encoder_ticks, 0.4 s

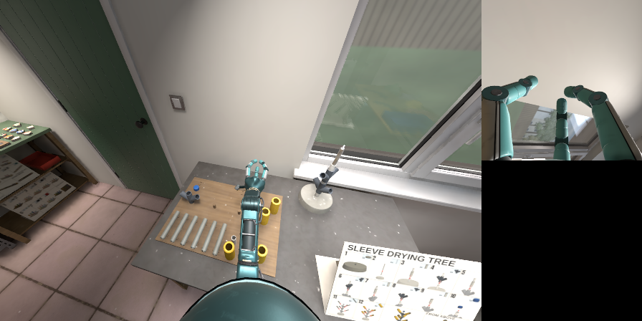R joints -3 11 103 -6 -51 7, 672 8 254, 97 -5 23, -23 0 97, 37, tips 0 -52 153, 12 7 153, -12 7 152. Torso joints 691. Base. Head 8 43. Camera 112 11 791, 72 10 -68, 14 -99 0
2013,2169,3221,1976,1470,2128,37,0,-52,153,12,7,153,-12,7,152,691,0,0,2048,2140,2538

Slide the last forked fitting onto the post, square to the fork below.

1992,2149,3225,2016,1479,1823,37,0,-52,153,12,7,153,-12,7,152,691,0,0,2048,2140,2539
